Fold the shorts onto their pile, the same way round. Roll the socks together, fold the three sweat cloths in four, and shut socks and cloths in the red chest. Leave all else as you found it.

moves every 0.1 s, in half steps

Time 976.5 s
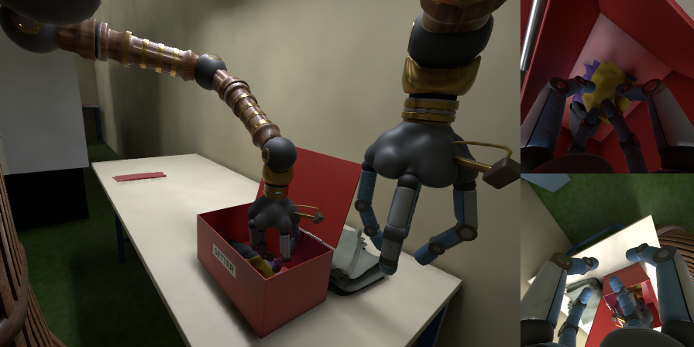C516 R554548337500600500418500557032t500465679i558500679m500517679r443500679e500435258 L512600401500600500541500409049t500535679i542500679m500466679r503500669e456481475

L496508502
L496518502
L497522499
L497522499
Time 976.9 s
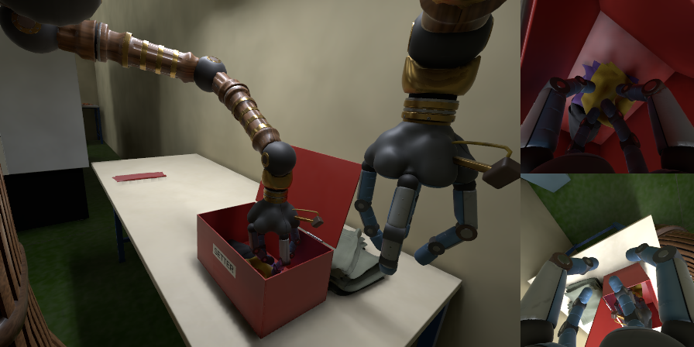C516 R554548337500600500418500557032t500465679i558500679m500517679r443500679e500435258 L512603401500600500541500409049t500535679i542500679m500466679r503500669e456484474

L496522500
L496522502
L498520501
L497520499
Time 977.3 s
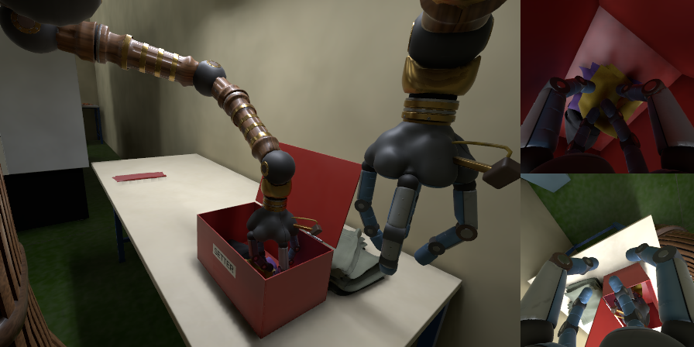C516 R554548337500600500418500557032t500465679i558500679m500517679r443500679e500435258 L512609401500600500541500409049t500535679i542500679m500466679r503500669e456487472

hold
L496502502
hold
hold
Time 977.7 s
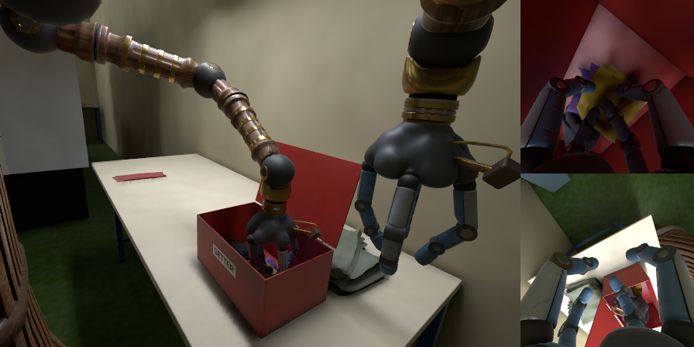C516 R554548337500600500418500557032t500465679i558500679m500517679r443500679e500435258 L512610401500600500541500409049t500535679i542500679m500466679r503500669e456488472

hold
Lr489500507
Lr495500501
Lr495500501
Lr495500501
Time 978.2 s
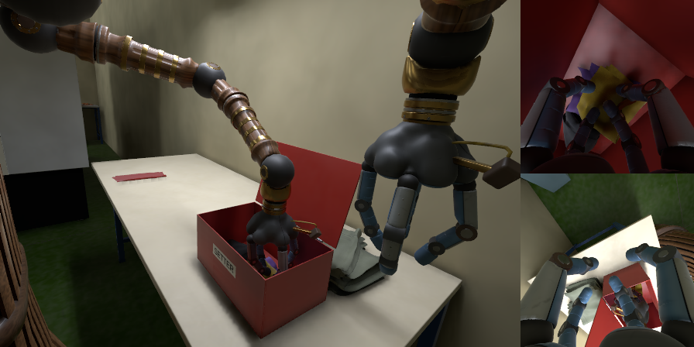C516 R554548337500600500418500557032t500465679i558500679m500517679r443500679e500435258 L512610401500600500541500409049t500535679i542500679m500466679r498500671e456488472

Lr495500501
Lr495500501
Lr495500501
Lr495500501
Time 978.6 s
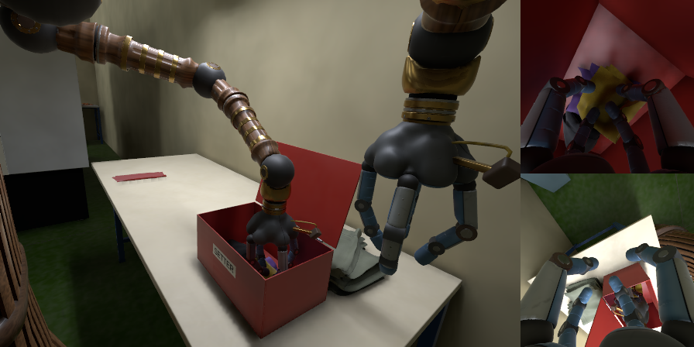C516 R554548337500600500418500557032t500465679i558500679m500517679r443500679e500435258 L512610401500600500541500409049t500535679i542500679m500466679r492500672e456488472

Lr495500500
Lr495500500
L497498499r495500500
Lr495500500
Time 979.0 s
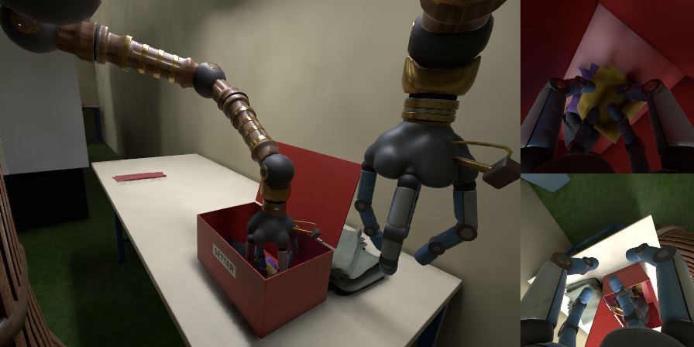C516 R554548337500600500418500557032t500465679i558500679m500517679r443500679e500435258 L512610401500600500541500409049t500535679i542500679m500466679r486500672e456488472

Lr494500501
Lr493500502
Lr492500502
L496498500r492500502
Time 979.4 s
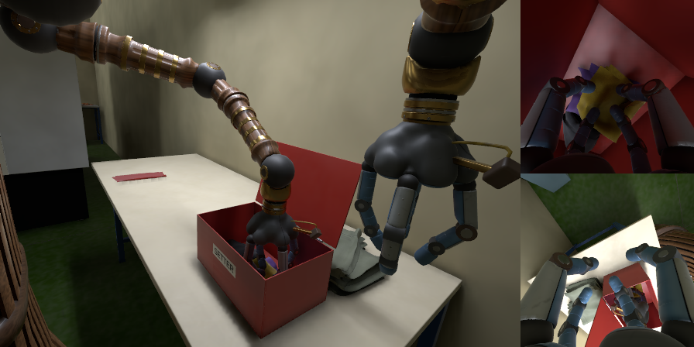C516 R554548337500600500418500557032t500465679i558500679m500517679r443500679e500435258 L512610401500600500541500409049t500535679i542500679m500466679r479500674e456488472

L495498498r492500502
L494498496r491500502
L492496497r491500502
L492496497r491500502
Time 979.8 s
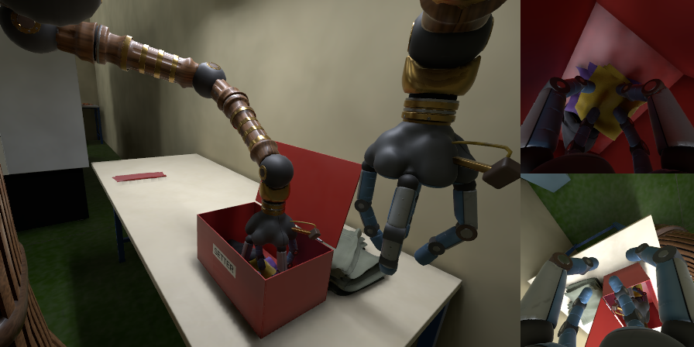C516 R554548337500600500418500557032t500465679i558500679m500517679r443500679e500435258 L511610400500600500541500409049t500535679i542500679m500466679r469500676e456488472

L492498497r491500502
L492498497r491500502
L492498497r491500502
L494496496r491500501
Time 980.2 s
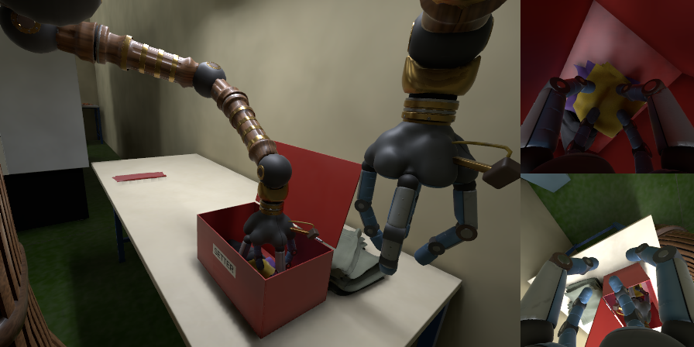C516 R554548337500600500418500557032t500465679i558500679m500517679r443500679e500435258 L510610399500600500541500409049t500535679i542500679m500466679r459500678e456488472

L494496496
L492498497
L492498497
hold
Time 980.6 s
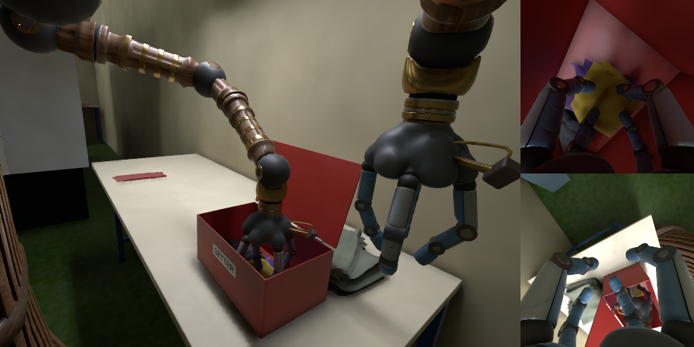C516 R554548337500600500418500557032t500465679i558500679m500517679r443500679e500435258 L509610398500600500541500409049t500535679i542500679m500466679r453500679e456487472

L495496498
hold
L496498500
hold
hold
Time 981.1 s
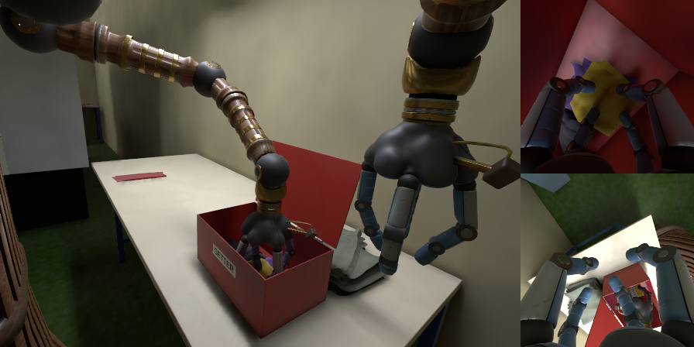C516 R554548337500600500418500557032t500465679i558500679m500517679r443500679e500435258 L509610398500600500541500409049t500535679i542500679m500466679r453500679e456487472

L496482502
L497466504
L498460505
L498462505
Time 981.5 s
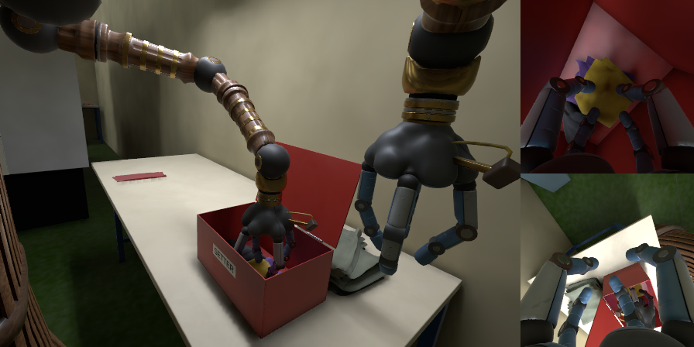C516 R554548337500600500418500557032t500465679i558500679m500517679r443500679e500435258 L509603399500600500541500409049t500535679i542500679m500466679r453500679e456483474

L497462504
L495462504
L494452510500496500500
L489442514500490500500
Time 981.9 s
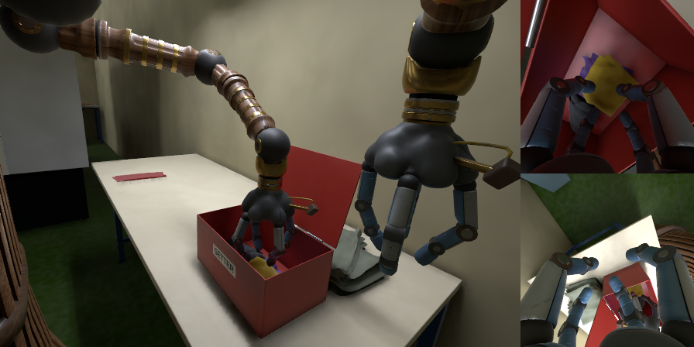C516 R554548337500600500418499557032t500465679i558500679m500517679r443500679e500435258 L508593401500600500543500410049t500535679i542500679m500466679r453500679e456478478

L488438517500488500500
L485438516500488500500
L485440516501488502500
L485442516499488503500
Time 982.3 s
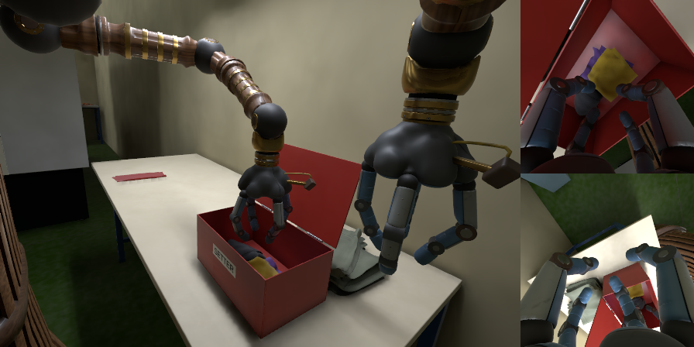C516 R554548337500600500418499557032t500465679i558500679m500517679r443500679e500435258 L506580404500600500551500414049t500535679i542500679m500466679r453500679e454468484

L483452521498486501500
L478464528500486500500
L474468530501486502500
L474468530501484502500
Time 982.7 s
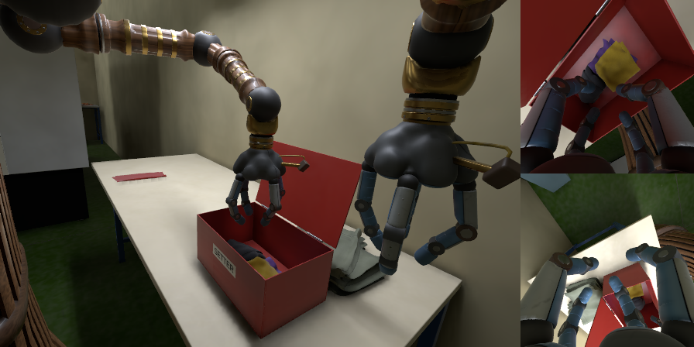C516 R554548337500600500418499557032t500465679i558500679m500517679r443500679e500435258 L501572410500600500560500420049t500535679i542500679m500466679r453500679e450462491

L474468530500484500500
L476472529500486500500e484476523
L484484518e492482511
L494494505501498502500e500498500
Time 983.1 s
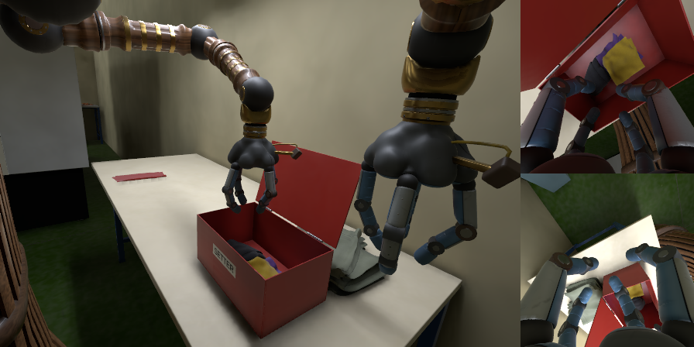C516 R554548337500600500418500557032t500465679i558500679m500517679r443500679e500435258 L498567415501600500567499426049t500535679i542500679m500466679r453500679e446456497

Le503506496
hold
L493498503
L474492525500494500500
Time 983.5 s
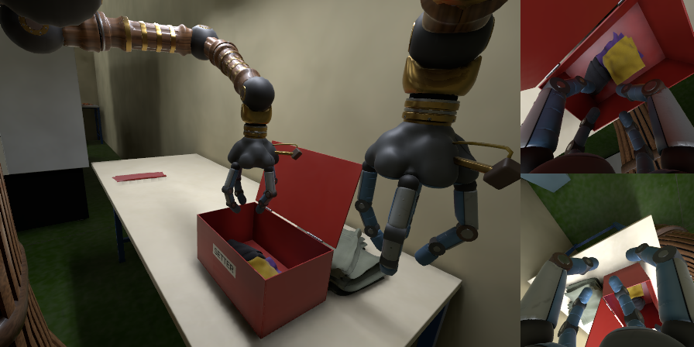C516 R554548337500600500418499557032t500465679i558500679m500517679r443500679e500435258 L497567416500600500567500426049t500535679i542500679m500466679r453500679e446457497

L452488549500488500500
L444484559500484500500
L441484559500484500500
L443486558500486500500
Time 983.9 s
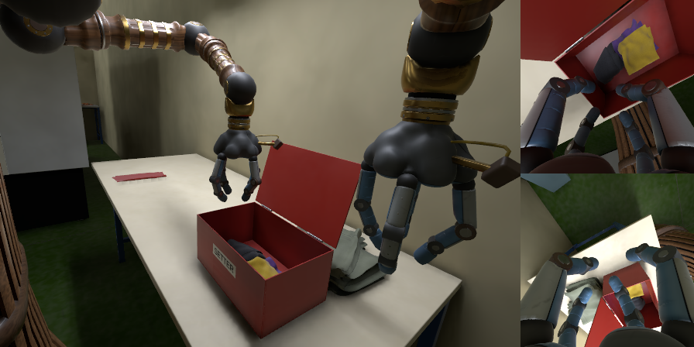C516 R554548338500600500418500557032t500465679i558500679m500517679r443500679e500435258 L485564428501600500575499434049t500535679i542500679m500466679r453500679e436452508

L445486557500486500500
L445484557501484502500
L443486558501484502500
L440490561501484502500
